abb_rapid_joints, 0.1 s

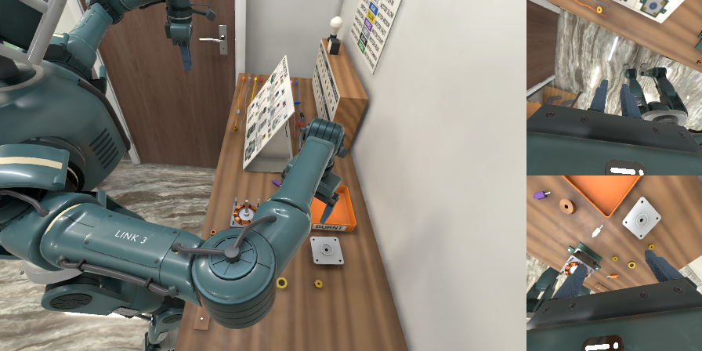R joints 99 43 -98 87 -83 89 13, 519 -230 188, 0 1 -100, 51 -86 0, 104. L joints 122 68 -93 116 -68 107 35, 359 299 324, 1 -1 -100, -27 -96 0, 23. Torso joints 438. Base. Camera 253 -538 687, 30 62 -72, 93 -37 7
T_ROB_R: MoveAbsJ [99.3,42.7,-97.8,87.0,-82.9,88.7,13.4], vmax, fine, tool0;
T_ROB_R: g_MoveTo 103.7;
T_ROB_L: MoveAbsJ [121.8,68.1,-93.5,115.8,-67.5,107.2,35.2], vmax, fine, tool0;
T_ROB_L: g_MoveTo 23.5;
Set_torso [438.2];
Set_base [0.0,0.0,0.0];

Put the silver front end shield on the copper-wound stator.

T_ROB_R: MoveAbsJ [96.0,40.5,-98.9,76.7,-84.5,85.8,-13.7], vmax, fine, tool0;
T_ROB_L: MoveAbsJ [121.6,68.2,-93.6,116.0,-67.7,107.0,35.2], vmax, fine, tool0;
Set_torso [440.2];
Set_base [0.0,0.2,0.0];
